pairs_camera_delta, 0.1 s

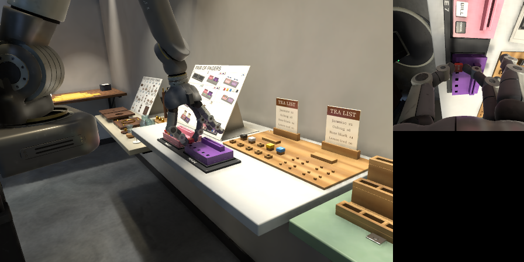R -23 19 881, 17 92 34, 85 -31 41, 15, tips 0 -20 176, 30 99 175, 0 18 178, -30 102 174. Base. Camera 327, -7 -96 -29

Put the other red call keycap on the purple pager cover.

position x=+1 y=+5 z=+2 rotation rx=-0.4 ry=+0.5 rz=+0.3 grip=-14 thumb thumb_x=+0 thumb_y=+6 thumb_z=-2 index index_x=+0 index_y=+0 index_z=+0 middle middle_x=+0 middle_y=-11 middle_z=-4 ring ring_x=+0 ring_y=+6 ring_z=-4 | base forward=+0 left=+0 turn_left=+0.0
